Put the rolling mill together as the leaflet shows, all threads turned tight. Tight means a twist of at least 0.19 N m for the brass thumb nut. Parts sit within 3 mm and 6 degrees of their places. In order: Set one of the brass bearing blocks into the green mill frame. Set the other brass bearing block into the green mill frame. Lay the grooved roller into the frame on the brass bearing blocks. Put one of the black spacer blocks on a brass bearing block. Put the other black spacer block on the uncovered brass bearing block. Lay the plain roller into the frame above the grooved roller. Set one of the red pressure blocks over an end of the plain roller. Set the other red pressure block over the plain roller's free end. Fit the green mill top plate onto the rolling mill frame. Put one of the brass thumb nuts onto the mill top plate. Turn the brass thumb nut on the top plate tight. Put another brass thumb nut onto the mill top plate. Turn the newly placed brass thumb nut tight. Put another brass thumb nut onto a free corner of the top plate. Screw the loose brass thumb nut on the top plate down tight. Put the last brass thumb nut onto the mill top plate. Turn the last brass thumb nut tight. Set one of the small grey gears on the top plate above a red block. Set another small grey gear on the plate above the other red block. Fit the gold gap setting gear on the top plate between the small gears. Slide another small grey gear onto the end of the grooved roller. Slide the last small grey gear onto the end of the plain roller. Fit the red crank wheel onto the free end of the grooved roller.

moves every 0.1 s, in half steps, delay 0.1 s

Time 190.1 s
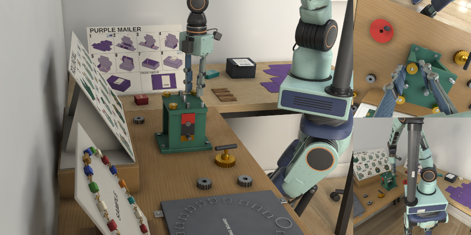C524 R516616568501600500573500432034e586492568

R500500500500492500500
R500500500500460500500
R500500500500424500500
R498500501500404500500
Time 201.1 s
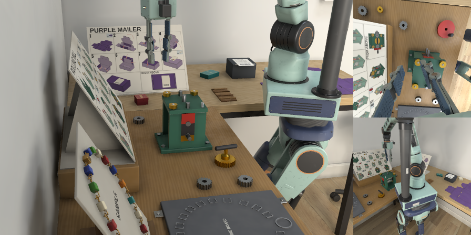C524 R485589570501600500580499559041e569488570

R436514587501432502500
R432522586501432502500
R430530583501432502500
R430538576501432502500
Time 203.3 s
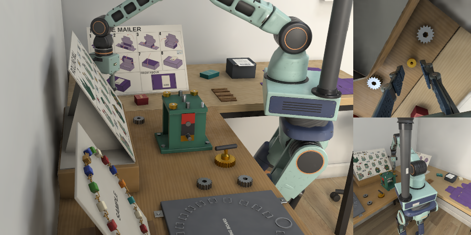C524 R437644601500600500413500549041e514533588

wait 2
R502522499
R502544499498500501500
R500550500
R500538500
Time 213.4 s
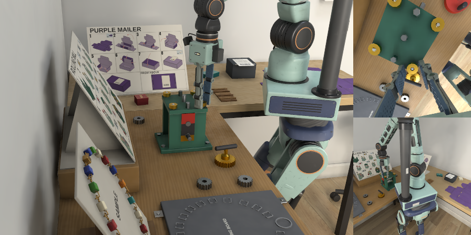C524 R522616542499600499548501588034e578485575

R500500500501392502500
R500500500502392499500
R498500501502392499500
R498500501500392500500
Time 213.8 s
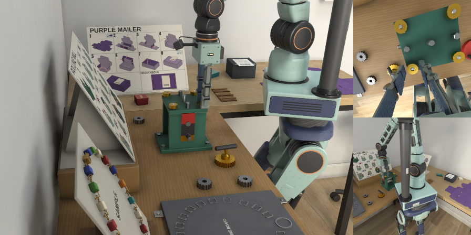C524 R522616542500600499468501595034e578485576

R500500500500392500500
R500500500501390502500
R500500500501394502500
R500500500500392500500
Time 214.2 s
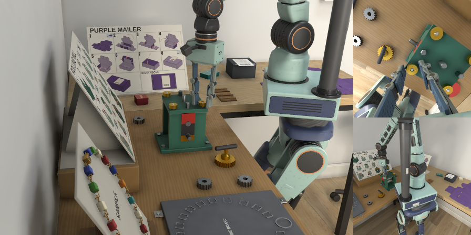C524 R522616542500600499409500541034e577485577

R500500500502392499500
R500500500503392501500
R500500500501392502500
R500500500500392500500
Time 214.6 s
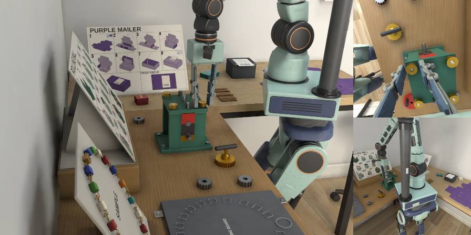C524 R522616542500600500408500461034e576485577

R500500500500392500500
R500500500500392500500
R500500500502396499500
R500500500503402501500
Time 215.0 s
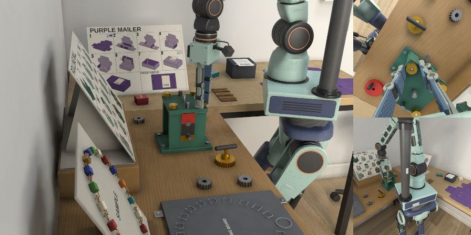C524 R522616542501600500466500406034e575485578

R500500500500426500500
R500500500500466500500
R500500500
hold
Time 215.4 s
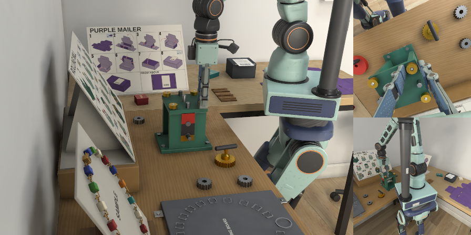C524 R522616542500600501508501400034e575485579

R500500500500500500485
hold
hold
hold
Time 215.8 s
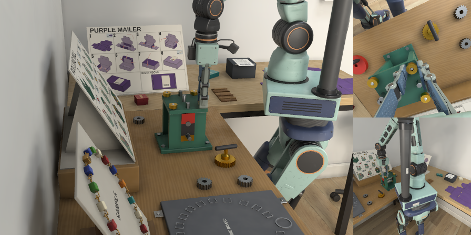C524 R522616542500600501508501400025e575485579

hold
hold
R500498500498522501500
R500498500498560501500
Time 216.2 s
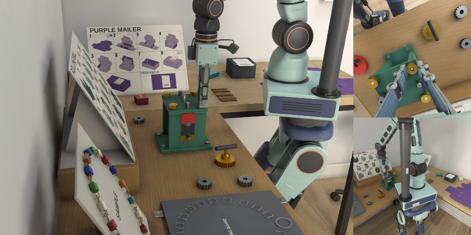C524 R522616542500600501506501400024e575485579

R499498498500588500500
R499498498500602500500
R499498498498606501500
R499498498498608501500
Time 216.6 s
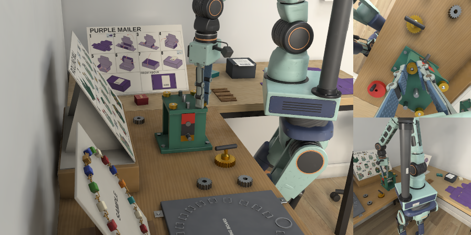C524 R522616542500600501443501418024e575485578

R499498498498608501500
R499498498498608501500
R499498498498608501500
R499498498498610501500
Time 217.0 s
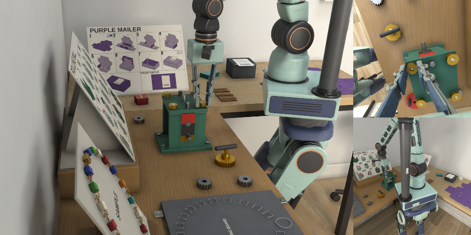C524 R522616543501600500401501486024e576485577

R499498498498608501500
R499498498498610501500
R499498498498610501500
R499498498498608501500
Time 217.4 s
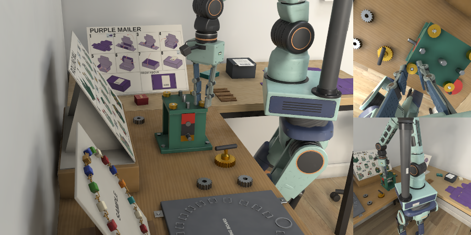C524 R522616543500600500423500564024e576485577

R499498498498606501500
R497498499498608501500
R497498499498610501500
R497498499498608501500
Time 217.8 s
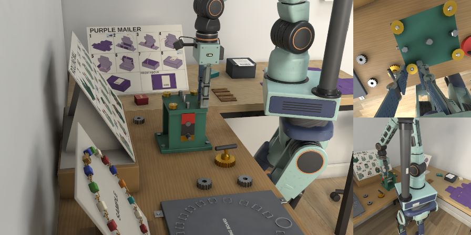C524 R522616542500600500494500600024e577485576

R497498499498608501500
R497498499498610501500
R497498499498608501500
R497498499498610501500
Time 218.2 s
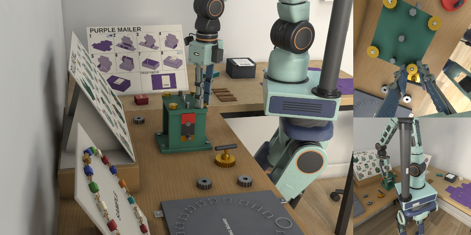C524 R522616542500600500569500572024e577485575

R497498499498610501500
R497498499498608501500
R499498498498604501500
R499498498498598501500
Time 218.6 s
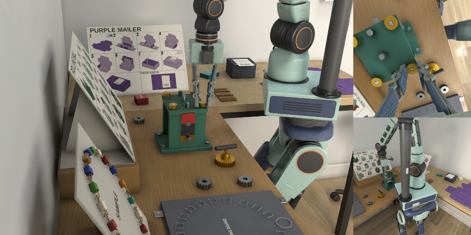C524 R522616542500600500600500499024e578485575

R499498498498574501500
R499498498500534500500
hold
hold
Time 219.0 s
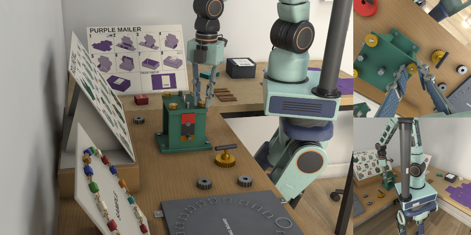C524 R522616542500600501590500457024e578485574

R499498498498498501510
hold
R501500502500500500500
hold
